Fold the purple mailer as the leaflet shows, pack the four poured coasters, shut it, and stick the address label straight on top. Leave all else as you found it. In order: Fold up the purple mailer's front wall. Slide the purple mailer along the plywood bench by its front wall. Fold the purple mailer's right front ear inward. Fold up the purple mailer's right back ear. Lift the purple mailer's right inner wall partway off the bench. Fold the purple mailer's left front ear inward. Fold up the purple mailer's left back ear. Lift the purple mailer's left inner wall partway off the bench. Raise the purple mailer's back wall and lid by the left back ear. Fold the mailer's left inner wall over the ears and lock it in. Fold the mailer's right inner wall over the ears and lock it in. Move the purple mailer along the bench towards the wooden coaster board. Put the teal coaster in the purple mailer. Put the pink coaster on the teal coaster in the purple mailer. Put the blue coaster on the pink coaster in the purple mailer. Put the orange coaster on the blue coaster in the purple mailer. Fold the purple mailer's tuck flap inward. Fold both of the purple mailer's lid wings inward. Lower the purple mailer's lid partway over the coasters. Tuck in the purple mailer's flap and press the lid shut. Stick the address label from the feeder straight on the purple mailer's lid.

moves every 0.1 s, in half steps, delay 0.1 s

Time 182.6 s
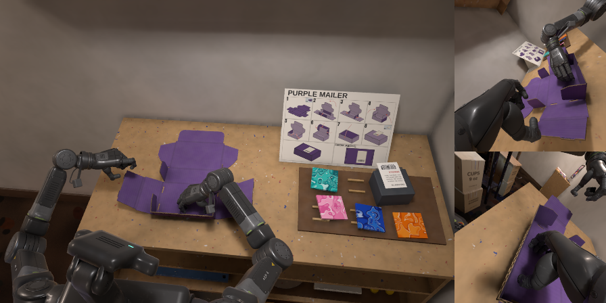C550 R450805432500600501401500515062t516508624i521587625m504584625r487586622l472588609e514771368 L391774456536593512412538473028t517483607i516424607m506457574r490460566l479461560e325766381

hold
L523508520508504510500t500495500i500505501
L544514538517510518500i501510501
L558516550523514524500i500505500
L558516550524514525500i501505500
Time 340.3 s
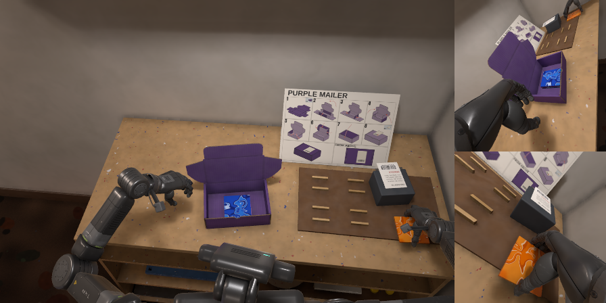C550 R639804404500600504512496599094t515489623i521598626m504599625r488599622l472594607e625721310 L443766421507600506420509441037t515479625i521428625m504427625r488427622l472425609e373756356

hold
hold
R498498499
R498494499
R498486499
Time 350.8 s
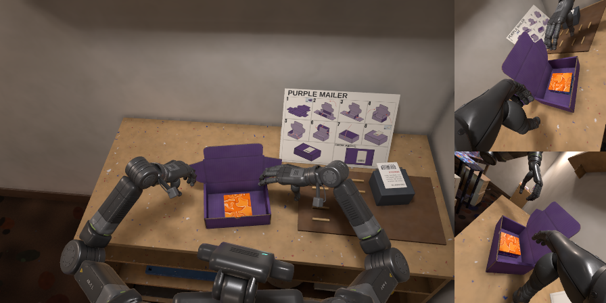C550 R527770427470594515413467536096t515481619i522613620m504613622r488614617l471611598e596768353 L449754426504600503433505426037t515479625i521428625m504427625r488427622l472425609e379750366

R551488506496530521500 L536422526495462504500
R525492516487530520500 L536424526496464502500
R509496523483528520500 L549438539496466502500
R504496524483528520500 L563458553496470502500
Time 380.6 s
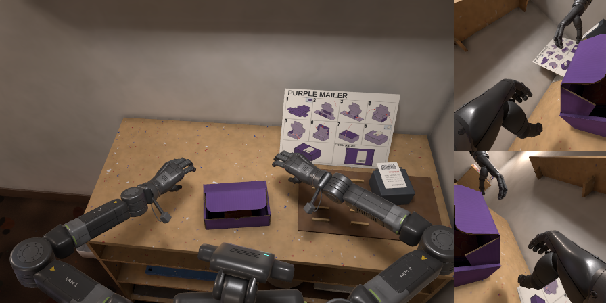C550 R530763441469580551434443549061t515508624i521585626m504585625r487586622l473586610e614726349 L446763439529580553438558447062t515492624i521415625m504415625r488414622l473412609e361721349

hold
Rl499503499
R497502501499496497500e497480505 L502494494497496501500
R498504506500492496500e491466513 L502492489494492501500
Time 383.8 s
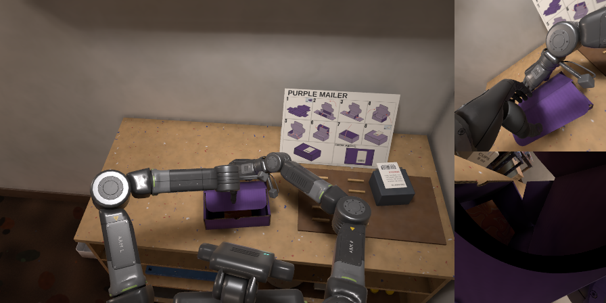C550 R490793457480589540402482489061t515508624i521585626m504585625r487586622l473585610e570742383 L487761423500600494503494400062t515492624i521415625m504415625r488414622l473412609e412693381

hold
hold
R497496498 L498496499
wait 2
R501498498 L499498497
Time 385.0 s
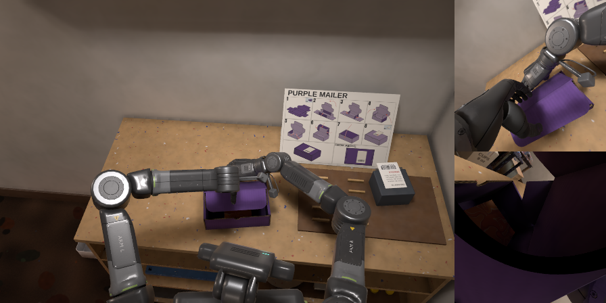C550 R490793457479589540402482489061t515508624i521585626m504585625r487586622l473585610e570742383 L486763423500600494503494400062t515492624i521415625m504415625r488414622l473412609e412694381

L500526493514500500500
L499522487526500500500
L498522484531500501500
L500524486532500502500e517504506
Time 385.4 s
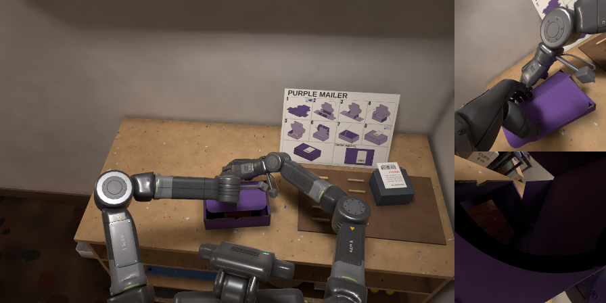C550 R490793457479589540402482489061t515508624i521585626m504585625r487586622l473585610e570742383 L487768423500600503503503400062t515492624i521415625m504415625r488414622l473412609e413696382

L501524491528500501500e519506507
L499524497523500501500e518514509
L499524502521500501500e517520511
L500522504519500500500e517522511
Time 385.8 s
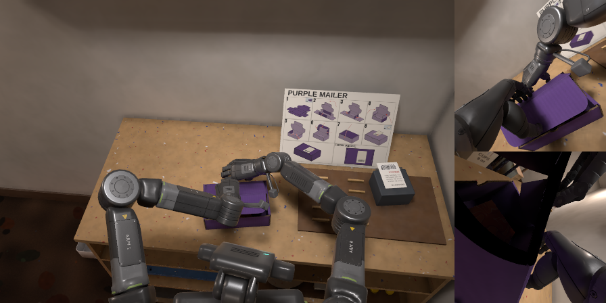C550 R490793457479589540402482489061t515508624i521585626m504585625r487586622l473585610e570742383 L487773422499598522502522403062t515492624i521415625m504415625r488414622l473412609e416698383

L499524513e511520509
L499526521503500499500e505520508
L497524515498500499500e501518506
L499522502494500498500t501498501e502514504
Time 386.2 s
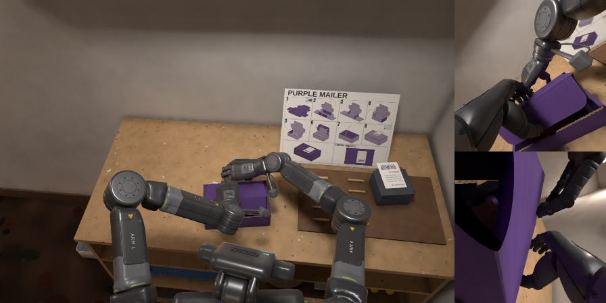C550 R490793457479589540402482489061t515508624i521585626m504585625r487586622l473585610e570742383 L487778425499595530502530405063t515493624i521415625m504415625r488414622l473412609e418701385

L499518494491500499500t501497501
L500514493488500500500m500501501
L498516492488500500500t500494500i500503500r500505500l500504500
L498516492t500492499i500505500m500503500l500505500
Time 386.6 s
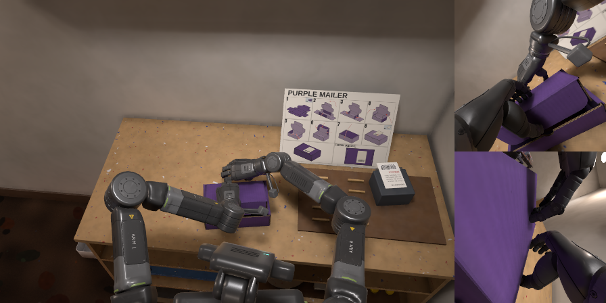C550 R490793457479589540402482489061t515508624i521585626m504585625r487586622l473585610e570742383 L487781425500597525502525403066t515494625i521414625m504413625r488414622l473412609e418703386

L499512494t500492500m500503500
L499506497497500501500r500502500
hold
hold
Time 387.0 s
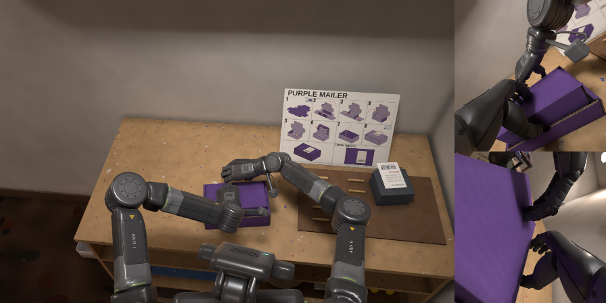C550 R490793457479589540402482489061t515508624i521585626m504585625r487586622l473585610e570743383 L487783424500597523502523403063t515493625i521416625m504413625r488419622l473417609e418704386

R506482509 L500510481512500500500e505522508
R516462520 L504514464523500501500e511542512
R534438524 L505510456519500500500e510536511
R551426516 L503500459506500499500
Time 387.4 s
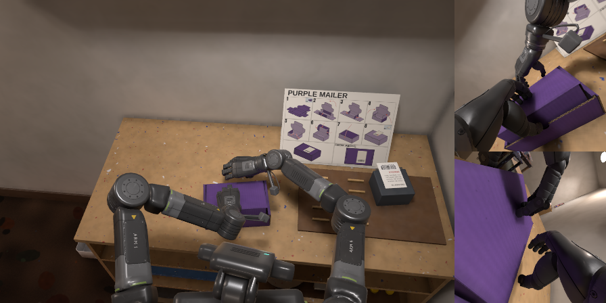C550 R491790459479589540402482489061t515508624i521585626m504585625r487586622l473585610e570741383 L487784421499595531502531405060t515490625i521416625m504413625r488419622l473417609e419708387

R564422508497506501500 L501494462496500500500t500504499i500498500m500501500r500495500l500496500
R567434500495510504500 L501498462493500500500l500497500
R555458493494514506500 L500500474t500504500
R530482493 L500504486m500503500l500498500
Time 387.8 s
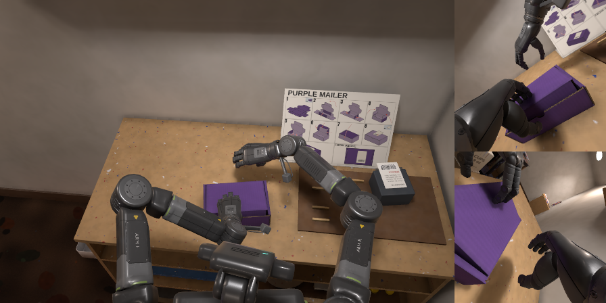C550 R503776461480590540402481493061t515508624i521585626m504585625r487586622l473585610e577735381 L487784414499595532502532405062t515490624i521414625m504412625r488416622l473414609e420709387

R508496495 Lm500504500
hold
R497498498 Lm500505500
L498498499500500500500m500505500
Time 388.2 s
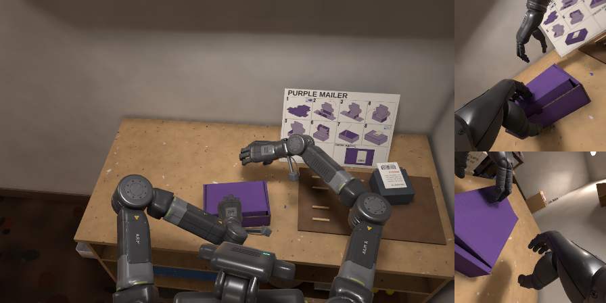C550 R507774461480590539402479497061t515508624i521585626m504585625r487586622l473585610e580734380 L488785413499595531502531405063t515491625i521414625m504412625r488415622l473412609e420710388

R506494494499504502500 L498500496i500501500m500505500
R523490486497512505500 L497504493497500501500m500505500
R544486481493520507500 L499508490494500498500
R560484474489526510500 L500512488494500498500
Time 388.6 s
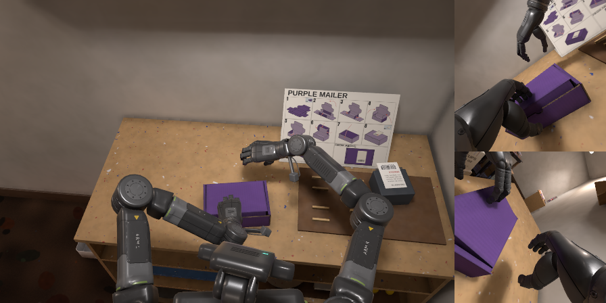C550 R509773460480590539402478501061t515508624i521585626m504585625r487586622l473585610e583734378 L487785413499595531502531405062t515492625i521415625m504414626r488415622l473412609e420710388

R566480471488532511500 L499514487496500500500
R570480469487534513500e568482451 L499516490
R570480469487534513500e564478449 L499516494m501504499e495528504
R570482469487532513500e558480447 L499516494e492536505
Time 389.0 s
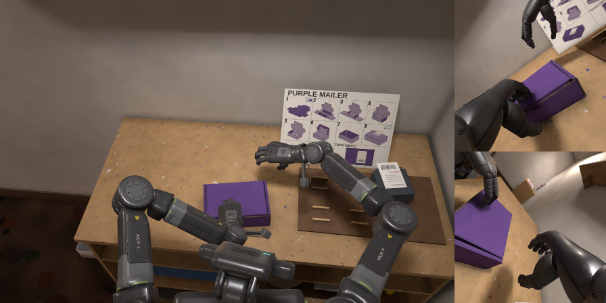C550 R522770454481591536407472523061t515508624i521585626m504585625r487586622l473585610e596731370 L488788411499596528502528404062t515492625i521415625m504415626r488415622l473412609e420712388

R569482471487532513500 L498514496e493532503
R569480471487532513500 L497508498m500502500e494516501
R558484473489526510500 Lm500501500
R532488483494516506500
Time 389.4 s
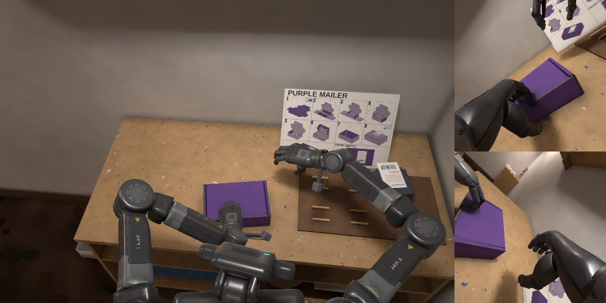C550 R536767448480593532418466546061t515508624i521585626m504585625r487586622l473585610e607728358 L488790410499596529502529404061t515492625i521415625m505417624r488415622l473412609e419717389

R509496494 L498502499m499501501
R497498501498500499500 Lm499501501
Lm499500501
hold
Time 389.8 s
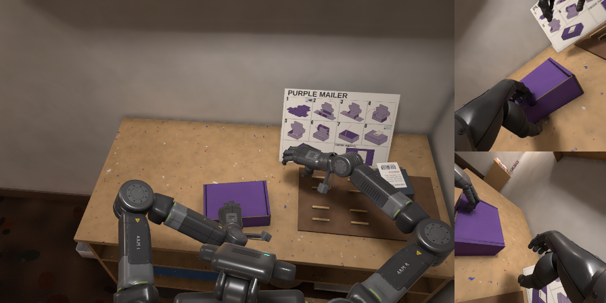C550 R541766446480593530422466552061t515508624i521585626m504585625r487586622l473585610e610726355 L488790410499596529502529404061t515492625i521415625m504416625r488415622l473412609e419717389

R499496494t500502500i500499500m500498500r500498500 L497500498t500502500i500499500m500498501r500498500l500499500
R513476473t500508500i500493500m500493500r500493500l499499499 L496480500i500498500m500496501
R529450445t500512500i500489500m500488500r500488500l499494499 L492456502497504501500r500498500l500499500
R546444432496508500500t500512500i500488500m500488500r500488500 L477442509493514500500
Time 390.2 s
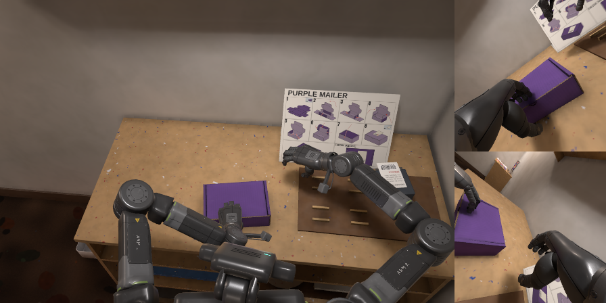C550 R541765445480593530422466552056t515511624i521583626m504582625r487584622l473584611e611726353 L487790410499596528502528404063t515493625i521414625m504415625r488413622l473411609e418717388

R557462434489518498500t500510500i500489500m500489500r500489500l500496498e522490459 L459446516489526502500e412448467
R563480443482526498500t500502500i500494500m500495500r500495500l500494499e531484434 L445454522486534503500e394450450
R569488449479532499500t500503500i500496500m500497500r500496500l500496500e527482436 L440456526486538503500e391456444
R572492451478534498500t500499500l500495500 L442458524487538501500e403462440
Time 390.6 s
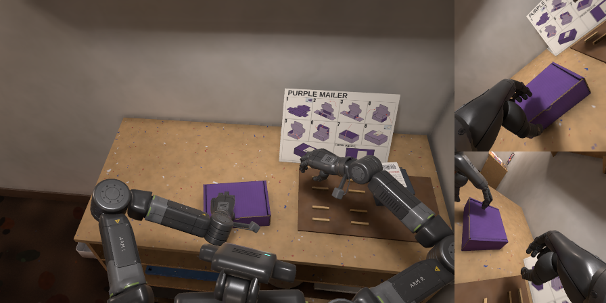C550 R553757432483595526428470562030t515523624i521569626m504568625r487570622l473576609e618723340 L481779413501598522487522403065t515493625i521413625m504413626r488412622l473410609e403707383

R574494452478534498500t500505499i500496499m500498499l500496500 L443458525487538501500
R573492454479534496500t500503500i500500499m500499500 L444456524486538503500
R571494453479534496500t500504500i500499500m500499500l500498500 L441460521488538504500
R571494453479534496500t500499500i500502500m500501500 L435468515492538502500
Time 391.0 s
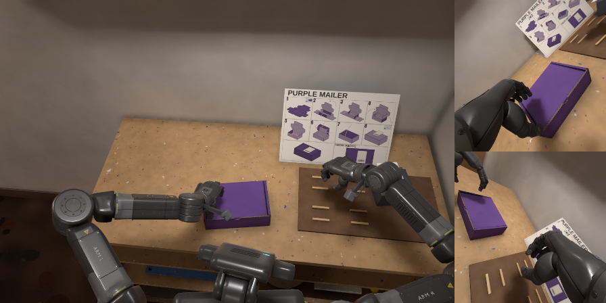C550 R568756422489598515445481581025t515526624i521565625m504567625r487568622l472571609e623722328 L470772418504599511461512409065t515493625i521413625m504413626r488412622l473411609e386700371

R571494453478534498500t500499500 L427482505497540501500
R573492454478534498500t500499500i500501500 L422488502500540500500
R573492454479534496500 L422490502501540498500e439532444
R573494454479534496500 L422492502500540500500e445550453
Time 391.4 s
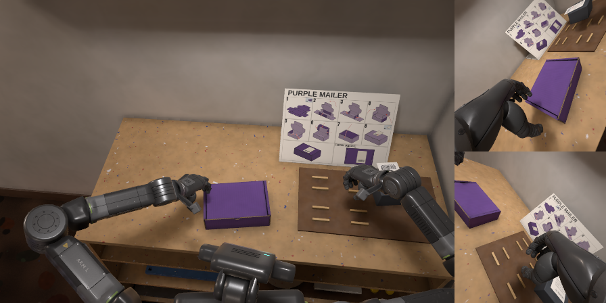C550 R583755412493600502466495594026t515526624i521567625m504568625r487568622l472570609e625723318 L456767420505600507438508422065t515493625i521413625m504413626r488412622l473411609e373700359

R573494454479534496500 L423492501500540500500e457548460
R574494455478534498500 L446494499500530500500
R574496455478532498500
R574496455478532498500 L497498498
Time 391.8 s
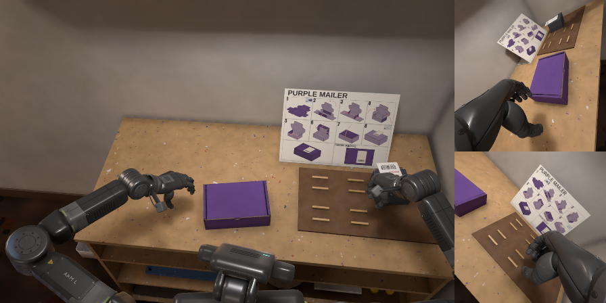C550 R598754402494599489490510599026t515526624i521567625m504568625r487568622l472570609e625724311 L442765421508600505421509440065t515493625i521413625m504413626r488412622l473411609e364708351

R574496455479532496500 L500498500
R577496455477534495500
R575494453477534495500
R574494455478534498500
